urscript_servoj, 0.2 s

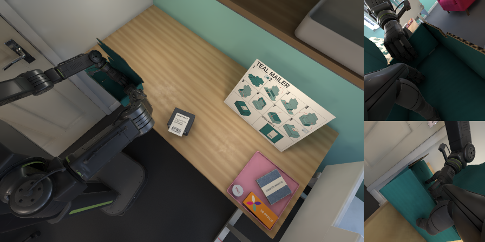R joints 80 12 -136 69 58 10 16, 545 21 833, 27 15 -95, 15 97 19, 16, tips 11 27 104, 19 56 105, 4 56 105, -10 55 102, -23 54 91. L joints 44 17 -37 41 79 -70 -98, 572 145 811, 11 -6 -99, 5 100 -6, 81, tips 13 12 100, 17 -84 106, 4 -86 105, -11 -86 102, -24 -85 88. Torso joints 814. Base. Camera 273 -484 1736, 29 18 -94, 53 -85 1
servoj([1.3940, 0.2071, -2.3713, 1.2118, 1.0082, 0.1757, 0.2834]) # right
rq_move(204) # right
set_thumb([0.011, 0.027, 0.104]) # right
set_index([0.019, 0.056, 0.105]) # right
set_middle([0.004, 0.056, 0.105]) # right
set_ring([-0.010, 0.055, 0.102]) # right
set_little([-0.023, 0.054, 0.091]) # right
servoj([0.7654, 0.2917, -0.6471, 0.7189, 1.3794, -1.2238, -1.7137]) # left
rq_move(0) # left
set_thumb([0.013, 0.012, 0.100]) # left
set_index([0.017, -0.084, 0.106]) # left
set_middle([0.004, -0.086, 0.105]) # left
set_ring([-0.011, -0.086, 0.102]) # left
set_little([-0.024, -0.085, 0.088]) # left
set_torso([0.814])
set_base([0.000, 0.000, 0.0000])

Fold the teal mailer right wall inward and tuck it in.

servoj([1.4048, 0.2086, -2.3746, 1.2188, 1.0110, 0.1738, 0.2919]) # right
rq_move(250) # right
set_thumb([0.019, 0.067, 0.077]) # right
set_index([0.017, 0.035, 0.096]) # right
set_middle([0.004, 0.044, 0.100]) # right
set_ring([-0.010, 0.048, 0.100]) # right
set_little([-0.023, 0.052, 0.091]) # right
servoj([0.7724, 0.2784, -0.6560, 0.6816, 1.3669, -1.2121, -1.7247]) # left
rq_move(1) # left
set_thumb([0.013, 0.011, 0.101]) # left
set_index([0.018, -0.081, 0.106]) # left
set_middle([0.003, -0.083, 0.106]) # left
set_little([-0.024, -0.085, 0.087]) # left
set_base([0.000, 0.000, -0.0003])
